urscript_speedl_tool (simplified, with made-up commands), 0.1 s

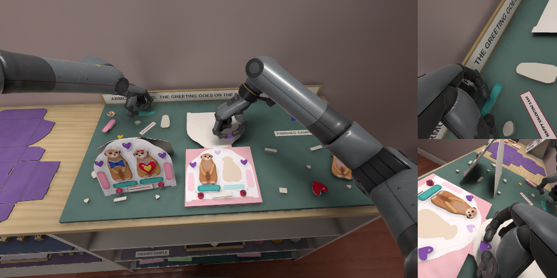R 64 502 421, 7 97 -24, -100 5 -6, 5, tips 17 30 108, 25 60 109, 6 44 65, -13 42 58. L -252 521 552, -6 99 -13, -45 -14 -88, 13, tips 18 -26 107, 26 -67 109, 6 -44 75, -13 -40 67. Base. Camera 555, 0 77 63, 100 0 0

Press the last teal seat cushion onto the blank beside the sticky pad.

right: speedl(in_tool([0.059, 0.100, 0.024, 0.28, -0.04, -1.15]), a=5)
right: rq_move(255)
right: set_thumb([0.000, 0.000, 0.000])
right: set_index([0.000, 0.000, 0.000])
right: set_middle([0.000, 0.000, 0.000])
right: set_ring([0.000, 0.000, 0.011])
left: speedl(in_tool([0.000, 0.000, 0.000, 0.00, 0.00, 0.00]), a=5)
left: rq_move(219)
left: set_thumb([0.000, 0.000, 0.000])
left: set_index([0.000, 0.000, 0.000])
left: set_middle([0.000, 0.000, 0.000])
left: set_ring([0.000, 0.000, 0.000])
set_base([0.000, 0.000, 0.00])
